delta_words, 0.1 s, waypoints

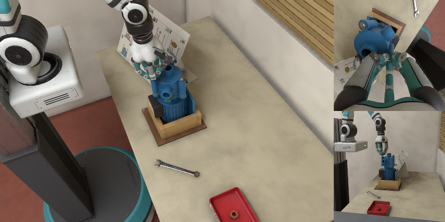R -103 684 704, 6 100 2, -98 6 16, 7, tips 0 -12 147, 12 -4 147, 7 10 147, -7 9 147, -12 -4 148. Base. Camera 973, -6 78 62, 100 8 0

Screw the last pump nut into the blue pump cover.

R left 1 down 9 tipaway 1 cw 7 close 3t500500499i497501498m500499500r501499499l502501498 B501501500
